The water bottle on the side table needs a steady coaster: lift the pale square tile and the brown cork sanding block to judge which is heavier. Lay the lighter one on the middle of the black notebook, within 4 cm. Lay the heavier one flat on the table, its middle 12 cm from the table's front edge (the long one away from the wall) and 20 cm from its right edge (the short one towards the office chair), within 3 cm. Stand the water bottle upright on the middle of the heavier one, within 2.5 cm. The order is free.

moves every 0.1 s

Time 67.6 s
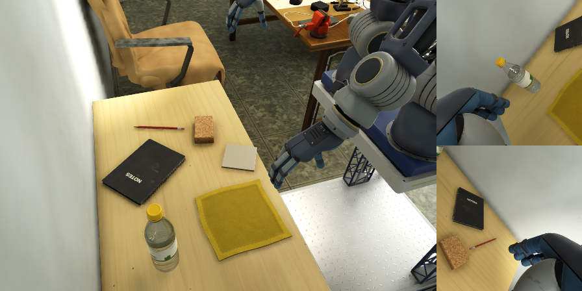C545 R521605479500600500404500471081t513490603i518589604m503590605r489590602e612516470 L538619355500600500596500529080t513510603i518411604m503411605r489410602e614517393

R501499500 L501499500
Lt500501500i500498500
Lt500507497i500492496m500495498r500498499
Lt500513493i500486492m500490494r500492496
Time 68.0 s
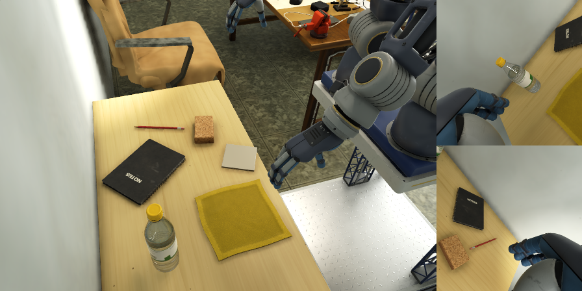C545 R521605478500600500404500471081t513490603i518589604m503590605r489590602e612516470 L538619355500600500596500529080t513514602i518408603m503408604r489409602e614517393

Lt499517489i500481487m500483488r500488493
Lt500515488i500485489m500487490r500483488
Lt500508493i500491492m500491493
Li500496495m500494495r500492493
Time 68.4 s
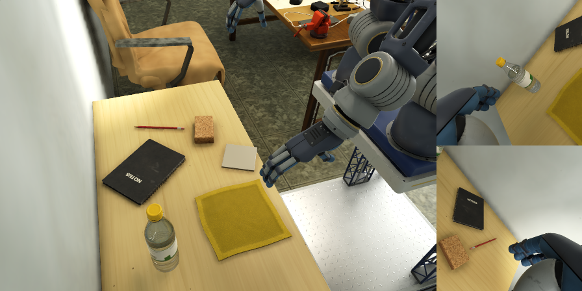C545 R521605478500600500404500471081t513490603i518589604m503590605r489590602e612516470 L538619355500600500596500529080t512530590i518391591m503393593r489392590e614517393

Lt500501498m500496497r500496497
Rt500501500i500499500m500499500r500499500 Lt500501499i500501500m500499500r500501500
R500501500 L501501503500502500500t500496504i500504504m500504504r500505504
R499504499 L500503506500504500500
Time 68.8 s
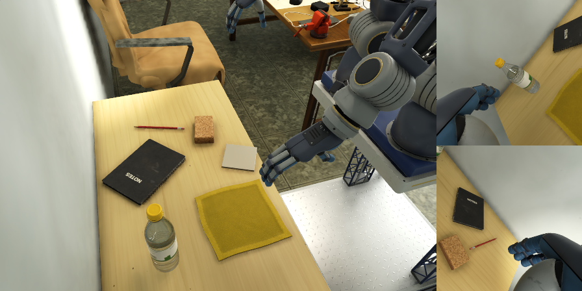C545 R521605478500600500404500471081t513491603i518588604m503589605r489589602e612516470 L538619356500600500596500527080t512529592i518393592m503392593r489393591e614517393

R497508497499501500500 L498506510500508500500i500505504m500505504r500504504
R494512496499502500500 L497509514500512500500t500498502i500505504m500505504r500504503
R492515495499503500500 L496513518500515500500t500498501
R490518494498503500500 L495515521501517500500m500502501
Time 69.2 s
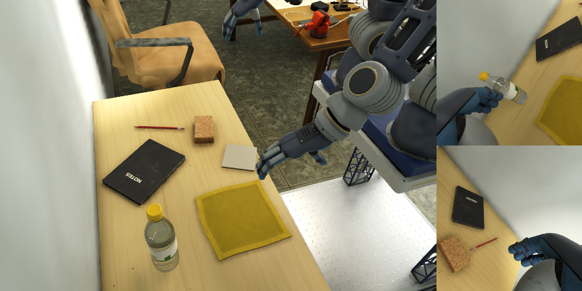C545 R518611476500600498403500474081t513491603i518588604m503589605r489589602e606516470 L536624362501600500600499509080t513525595i518398596m503398598r489397594e611518391

R489520493498502500500 L495516523501519501500t500495502i500505502m500503501
R489520493498502500500 L495517524500520501500t500498501i500501500m500501500
R490520492498503500500 L495517524500520500500t500497502i500503501m500501501
R490520493498503500500 L495517524500519500500t500492504i500505502m500503501
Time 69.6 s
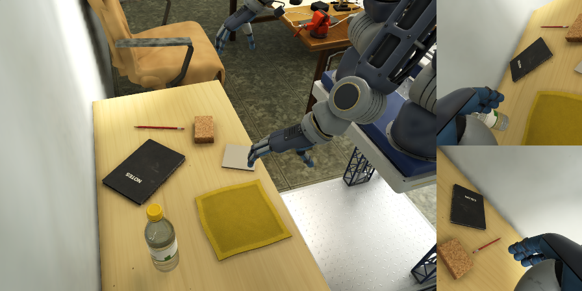C545 R513620473501600495402500478081t513491603i518588604m503589605r489589602e595517469 L534632372500600501598500480080t513522597i518401598m503399598r489397594e604521387

R489520493499503500500 L495517524501519500500t500488505i500507503m500504501
R489520493499503500500 L494517524501520500500t500503498i500496498m500498499
R489520492498503500500 L494517523500520500500t500507497
R489520492498502500500 L495517523500519500500
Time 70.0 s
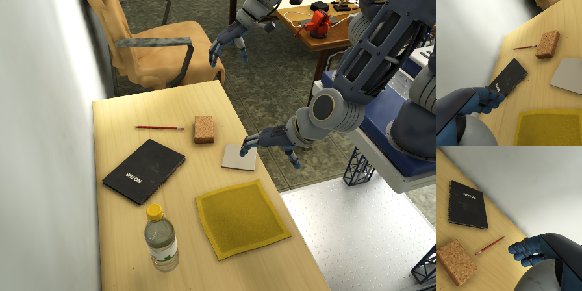C545 R508629469501600493402500482081t513491603i518588604m503589605r489589602e583519468 L531639382501600501588500453080t513521597i518399597m503398598r489398594e595524384

R489520492498502500500 L495517523501519500500i500498499
R489520493498503500500 L494516524501519500500t500501499
R489520493498503500500 L495516524500520500500
R489519493498503500500 L495517524500520500500
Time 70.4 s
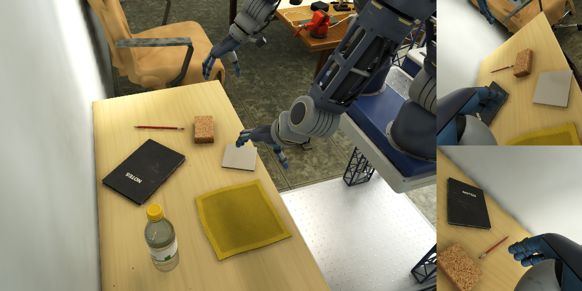C545 R503638466501600490401500486081t513491603i518588604m503589605r489589602e572524466 L528647392501600501571500429080t513523596i518398596m503398598r489398594e586530381

R489520493498503500500 L494517524501519500500
R489520493498502501500 L494517523501519500500
R489520493498502500500 L494517523500519500500
R489520492498503500500 L495517524500519500500
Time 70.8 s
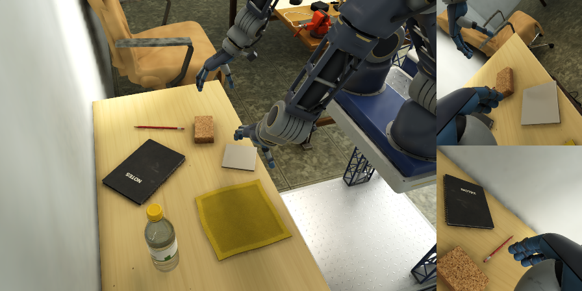C545 R498647463501599487401500489081t513491603i518588604m503589605r489589602e561530461 L525654402502600501548500412080t513523596i518398596m503398598r489398594e575536380

R489520492498503500500 L495516524500519500500
R489520492499503500500 L495516523501520500500
R489520493499503500500 L494517524501520500500
R489520493498503500500e480518493 L494517524500519500500
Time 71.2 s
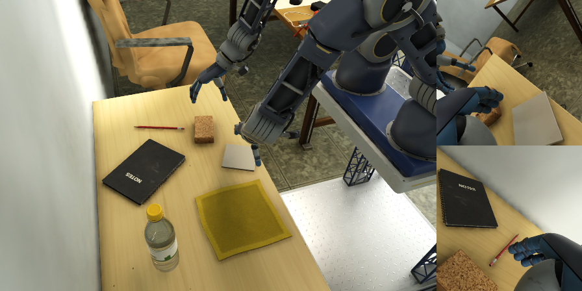C545 R493656460501599485400500494081t513491603i518588604m503589605r489589602e552537456 L522662412503600502521501402080t513523596i518398596m503398598r489398594e565544383

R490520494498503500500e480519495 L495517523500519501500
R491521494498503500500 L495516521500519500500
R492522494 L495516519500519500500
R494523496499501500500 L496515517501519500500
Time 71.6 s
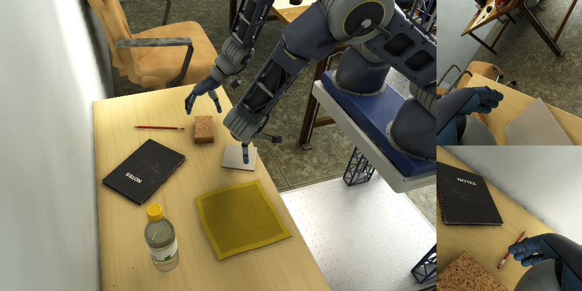C545 R488666457501599483400500497081t513491603i518588604m503589605r489589602e544545453 L520669421503600501492501400080t513523596i518398596m503398598r489398594e557553389

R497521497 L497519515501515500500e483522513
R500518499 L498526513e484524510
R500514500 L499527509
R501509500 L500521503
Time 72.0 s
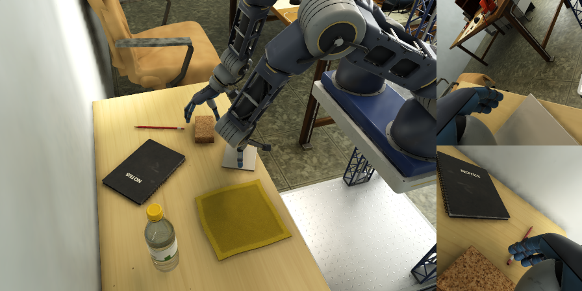C545 R488674456501598482400500497081t513491603i518588604m503589605r489589602e539553450 L519680426503600501482502402080t513523596i518398596m503398598r489398594e550563392

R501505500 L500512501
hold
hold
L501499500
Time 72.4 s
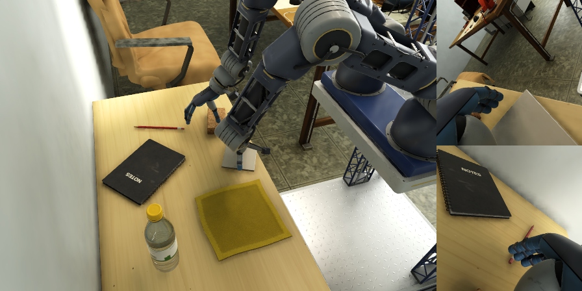C545 R488675456501598482400500497081t513491603i518588604m503589605r489589602e538554450 L519682426503600501483502402080t513523596i518398596m503398598r489398594e549565392

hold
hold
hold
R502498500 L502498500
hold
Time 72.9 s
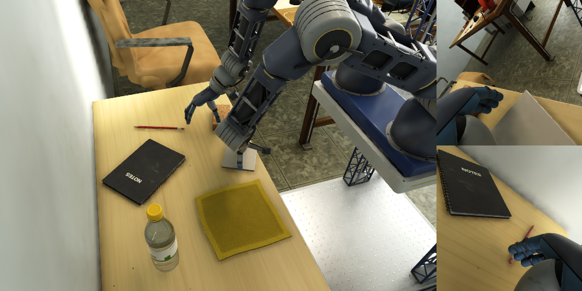C545 R488674456501598482400500497081t513491603i518588604m503589605r489589602e538554450 L519682426503600501483502402080t513523596i518398596m503398598r489398594e549565392

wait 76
R502499501
R506499505
R511499511
R518499518e499497511
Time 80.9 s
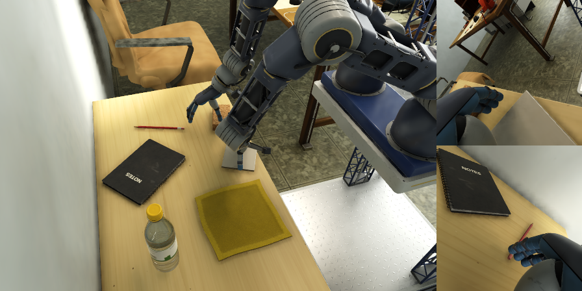C545 R490674459501598482400500498081t513491603i518588604m503589605r489589602e538553451 L519682426503600501483502402080t513523596i518398596m503398598r489398594e549565392

R524499523500501500500e499497514
R525499525e499498514
R524499524e498499514
R520499519e498500512
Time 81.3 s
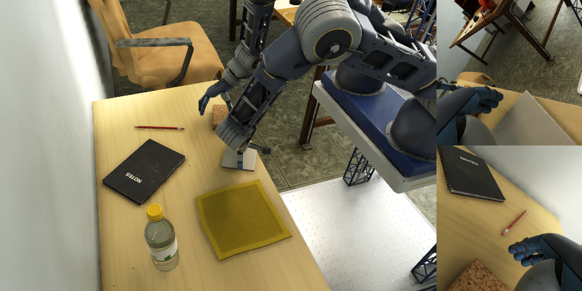C545 R500674469500598483400500498081t513491603i518588604m503589605r489589602e537552457 L519682426503600501483502402080t513523596i518398596m503398598r489398594e549565392

R514499513500501500500e499500508
R507500506
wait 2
R501499500
hold
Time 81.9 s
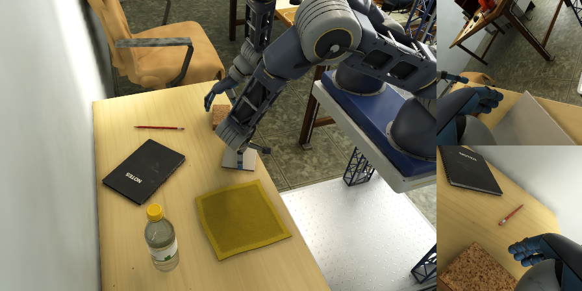C545 R503674472500598483400500499081t513491603i518588604m503589605r489589602e537552459 L519682426503600501483502402080t513523596i518398596m503398598r489398594e549565392

hold
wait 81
R502505501500501500500 L501504501500501500500
R502511502500502500500t500503501i500497501m500496500r500496500 L501509501
R502515501 L500510501
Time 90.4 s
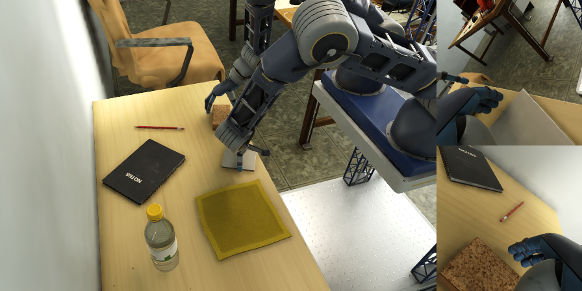C545 R504678472500598483400500501081t513492604i518587605m503587605r490587602e536555458 L519684426503600501482502402080t513523596i518398596m503398598r489398594e548567392

R501515500 L500508500
R501513500 L501504500
R501509500
hold
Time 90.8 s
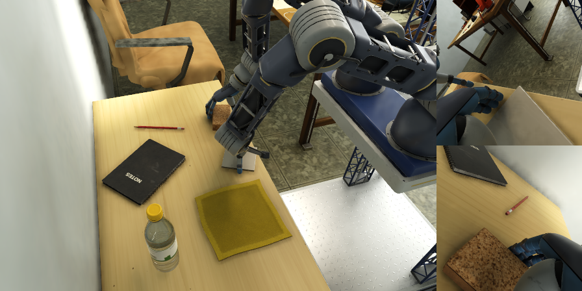C545 R504683472500598483400500501079t513494604i518585605m503585605r490585602e532560457 L519686426503600501482502402080t513523596i518398596m503398598r489398594e547569391

hold
hold
Rt500513500i500488500m500488500r500488500
hold
Rt500511500i500490500m500488500r500489500
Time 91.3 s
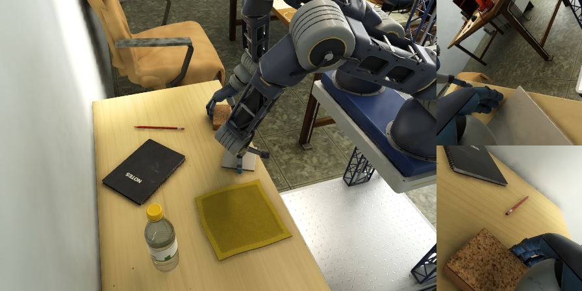C545 R504683472500598483400500501060t513503605i518575606m503576605r490576602e532561457 L519686426503600501482502402080t513523596i518398596m503398598r489398594e547568391

Rt500503500i500499500m500493500r500494500
Rt500509500i500497500m500499499r500499500
Rt500520499i500492500m500498499r500499500
Rt500527498i500488500m500496500r500498500
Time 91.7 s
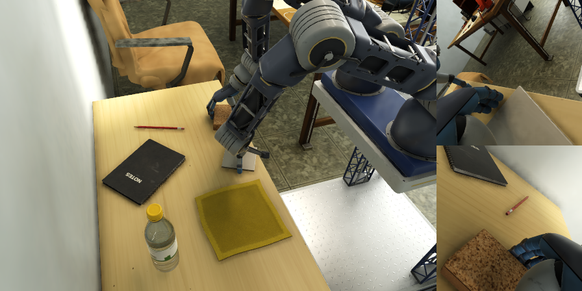C545 R504683472500598483400500501058t513504605i518574605m503574605r489574602e532561457 L519686426503600501482502402080t513523596i518398596m503398598r489398594e547568391

Rm500494500
Rt501526497i500485499m500491499
hold
Rt500525497
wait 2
L501501500
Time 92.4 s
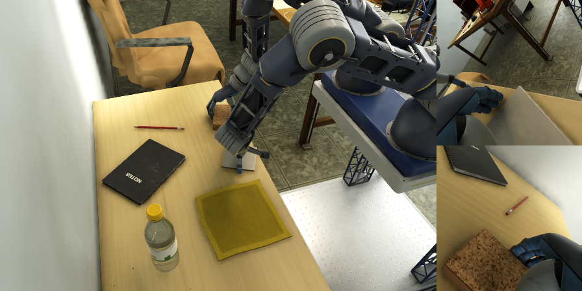C545 R504683472500598483400500501057t513505605i518574605m503574605r489575602e532561457 L519686426503600501482502402080t513523596i518398596m503398598r489398594e547568391

L501503500
L501504500
L501504500
L501505500t500496503i500504503m500504503r500504503
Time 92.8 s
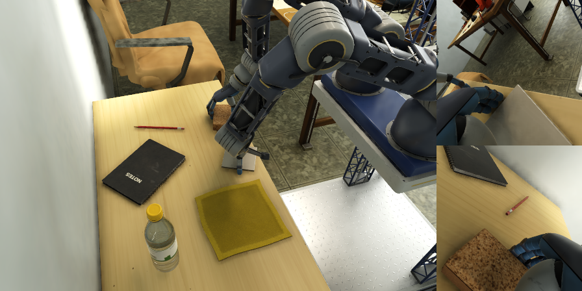C545 R504683472500598483400500501057t513505605i518574605m503574605r489575602e532561457 L519687426503600502482502402080t513523596i518398596m504398597r489398594e547569391

Lt500494503i500503501m500502501
Lt500486506i500506503m499504502
Lt500479507i500509503m499507502
L502504500
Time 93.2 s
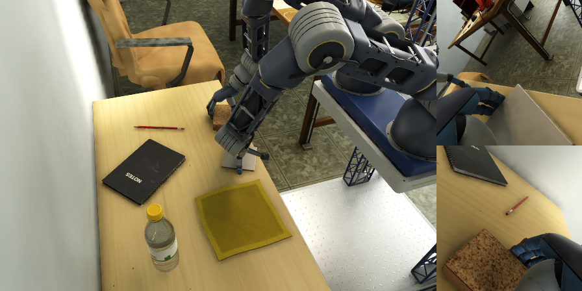C545 R504683472500598483400500501057t513505605i518574605m503574605r489575602e532561457 L519687426503600501482502402080t513521597i518404599m504398597r489401597e547569391

Lt500481507
Lr500502501
L502505500
Lt500483506i500505502m500505502r500502501
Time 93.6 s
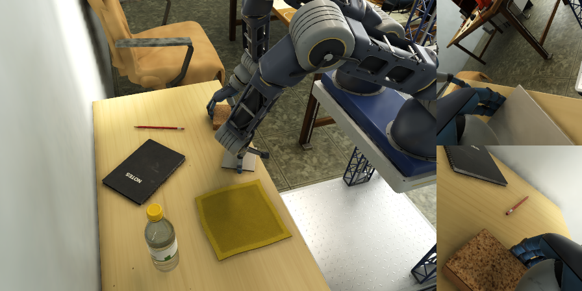C545 R504683472500598483400500501057t513505605i518574605m503574605r489575602e532561457 L519687426503600500482501402080t513518599i518406600m503401598r490403598e547569392

Rt499525496i499485499m501491499r501496500 Lt500482505r500502501
hold
Lt500481505i500505502m500505502
L502505500i500506502r500501501
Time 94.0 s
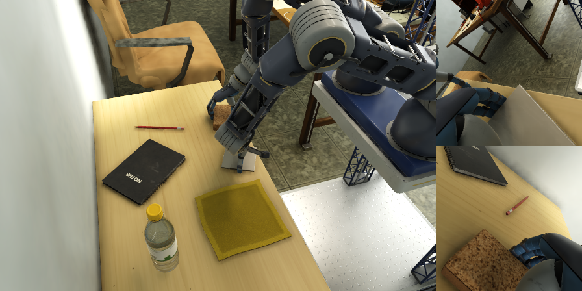C545 R504683472500598483400500501057t512505604i517574605m504574605r490575602e532561457 L519686426502600500482501402080t513517599i518407600m503402599r490404599e547569392

L502504500m500505502
L502503501t500481505r500501501
L502502501i499506502m500505502
L502501501r500502501
Lt500482505i499507503m500504502
L502500501t500482504i500508503m500504502
L502499500i500509503r500504501
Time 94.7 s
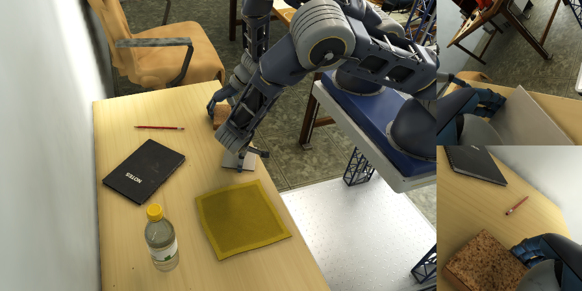C545 R504683472500598483400500501057t512505604i517574605m504574605r490575602e532561457 L519686426503600500482501402080t513514601i517406601m503405600r490405600e547568392

L502499500t501482504i500510503r500505501
R501497500 L502497500t501482504i500511504
R501493500 L501495500
R500487500t501526497 L500491500m500503501r500503501
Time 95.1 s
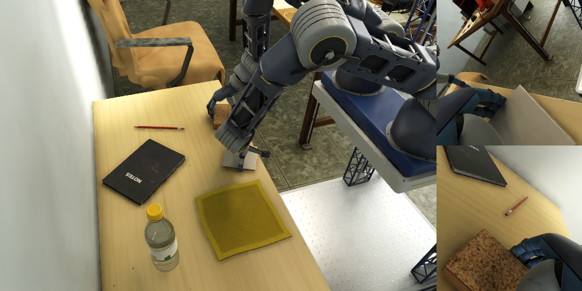C545 R504682472500598483400500501057t512505604i517574605m504574605r490575602e532560457 L519685426503600501482502402080t513514601i517406601m503405601r489406600e548568391

R500481500e511482504 L501486500
R501477500e515478505 L501480500
R502474500e517476504 L501475500
R501479501e514482503 L501479500
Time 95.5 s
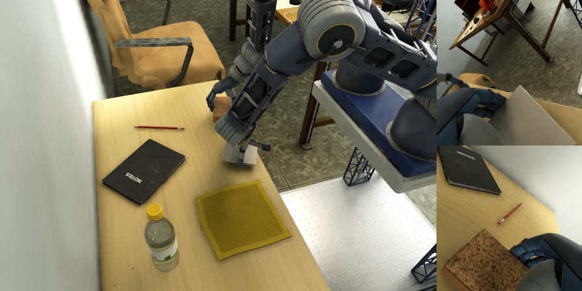C545 R504673472500598482400500501057t512505604i517574605m504574605r490575602e538551459 L519678426503600501482502402080t514513601i517406601m503405601r489406600e550562392

Re507491501 L501489501
R501498500
L501499500
hold
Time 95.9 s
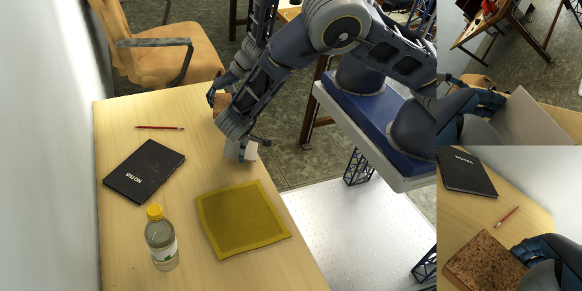C545 R504670472500598483400500501057t512505604i517574605m504574605r490575602e540548459 L519675426503600501482502402080t514513601i517406601m503405601r489406600e552560392

R498499497 Lt498483504i500513504m500503501r500505502
R493499492500499500500
R486499486500497500500
R480499480500495501500t502526497m500492499r500497500
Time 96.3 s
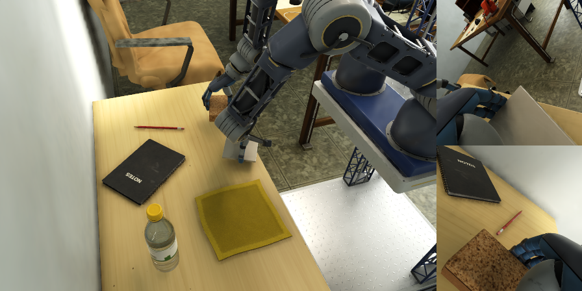C545 R499670468501598483400500498057t512505604i517574605m504574605r490575602e540548457 L519675426503600501482502402080t513515601i518407602m503406602r489407601e552560392

R475499474500494501500
R469499468500493500500e498504492 Li500511503m500501500r500505502
R466499465500493500500e496506494
R465499465500492500500e494508495
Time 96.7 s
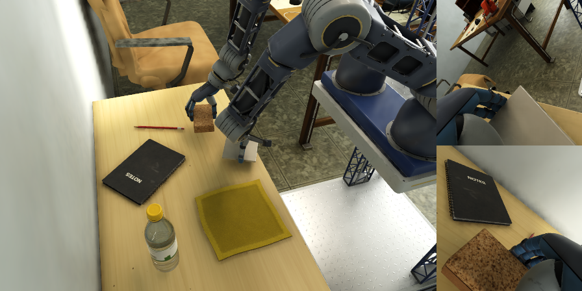C545 R486670454502598483401500488057t513505604i517574605m503574605r490574602e540550453 L519675426503600501482502402080t512515601i518407602m503406601r489407601e552560392

R465499465500492500500e493510496 Lt500481504r500506502
R464499465500493501500e492512498
R465499465500493501500
R465499465500492500500
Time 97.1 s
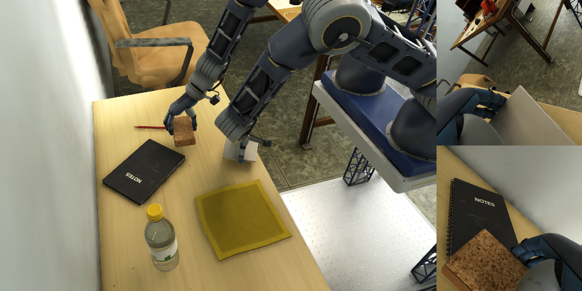C545 R470670439504599483403500477057t513505604i517574605m503574605r490574602e536555453 L519675426503600501482502402080t513514601i518407601m503406601r489407601e552560392

R467499467500492500500
R471499470500493500500
R474498473499494501500
R473498475499495501500e489520498
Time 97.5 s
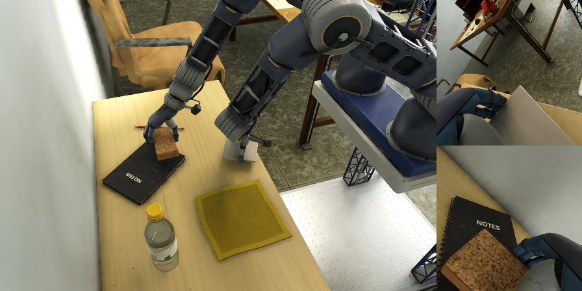C545 R458670427506598483405500467057t513505604i517574605m503574605r490574602e531562458 L519675426503600501482502402080t513514601i518407601m503406601r489407601e552560392

R473499474500495501500e492522476
R475501473500494500500
R477505475500494500500 Li500512503m500501500r501507502
R480510480500496500500
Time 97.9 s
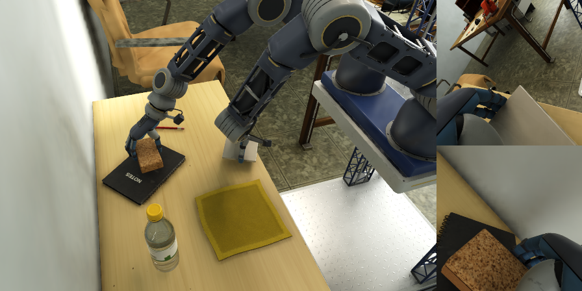C545 R447672416507598484409500459057t513505604i517574605m503574605r490574602e528572447 L519675426503600501482502402080t513514601i518407601m503406601r489407601e552560392

R489514488500498500500
R496516495
R500513499
R501508500
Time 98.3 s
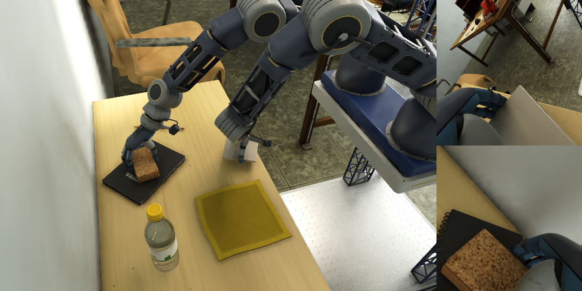C545 R445678414508598484409500459057t513505604i517574605m503574605r490574602e526581444 L519675426503600501482502402080t513515601i518407601m503406601r490407601e552560392

hold
R501500500
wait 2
Rt500518499i500490500m500494500r500498500
Rt500505500i500497500m500498500r500499500
Rt500499500i500501500m500501500r500501500
Rt500497500i500504500m500504500r500504500
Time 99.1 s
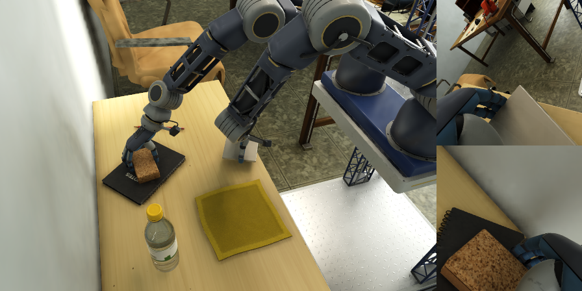C545 R445679414507598484409500459059t513503604i517574605m503575605r489575602e525581444 L519675426503600501482502402080t513515601i518407601m503406601r490407601e552560392

Rt500495500i500506500m500506500r500506500 Lt500482504m500500499r500507502
Rt500489499i500508500m500511500r500509500
Rt500492500i500507500m500507500
Rt500496500
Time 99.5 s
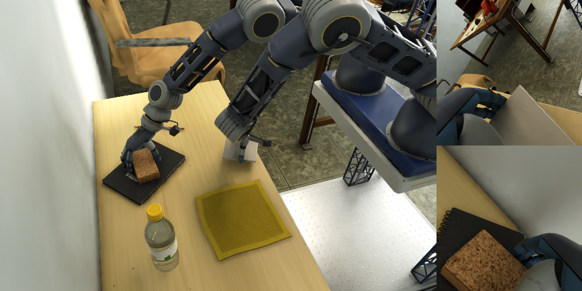C545 R445679414507598484409500459078t513493604i518583605m503584605r489584602e525581444 L519675426503600501482502402080t513515601i518407601m503405600r489407601e552560392

Lm500505502
Rt500501500
Rt500501500
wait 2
R501489500
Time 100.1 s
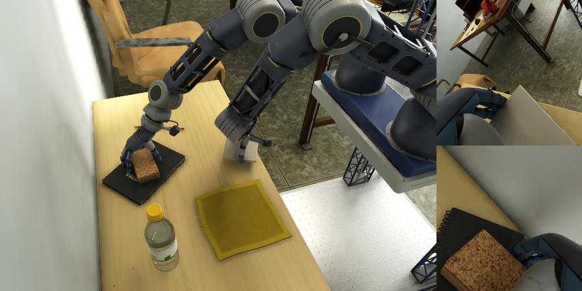C545 R445679414507598484409500459078t513494604i518585605m503585605r489585602e525581444 L519675426503600501482502402080t514515601i518407601m503407601r489408601e552560392

R501478501
R502466503
R505461507 L500499501
R511462520501502500500 L498499505500499501500
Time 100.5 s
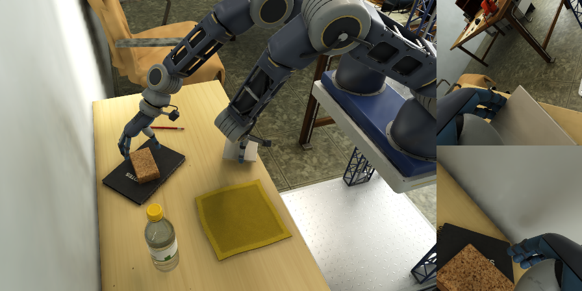C545 R446665416507598484409500459078t513494604i518585605m503585605r489585602e529572444 L519675426503600501482502402080t514515601i518407601m503407601r489408601e551560392

R517468533502504500500e515463513 L496499509500498501500
R521476542502505501500e514465520 L493498515500497500500
R523482545502505501500 L490499520500495500500t498482503m500502501r500506502
R523484547502506500500 L487499525500494500500
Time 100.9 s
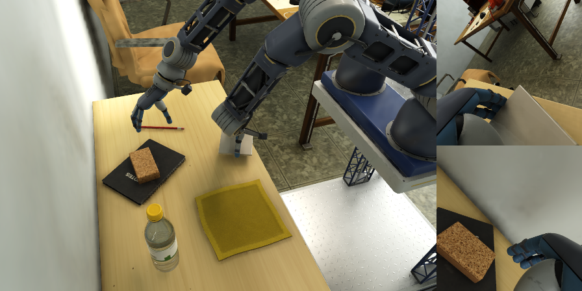C545 R454656434505599487406500466078t513494604i518585605m503585605r489585602e535557453 L515675433503600501488502401080t514514601i518407601m503406601r489407601e551561395

R523485547502506500500 L485499528500493500500
R524485546502505500500 L484499530500492501500
R524485547502505500500 L484500530500492501500
R524485546502505500500 L484499530500492500500t497484503i500514504m500504501r501507502e496508521
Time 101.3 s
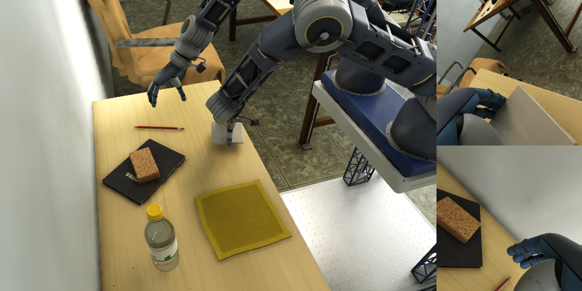C545 R464649454504599489404501474078t513494604i518585605m503585605r489585602e542546464 L508676446503600502499502400080t514513601i517406601m503406602r489407601e549564402

R524485547502505500500 L484499531500492500500e497507523
R523485546502505500500 L484499530500492501500
R523485546502506500500 L484499529500493501500
R524486546502506500500 L484499530500493500500
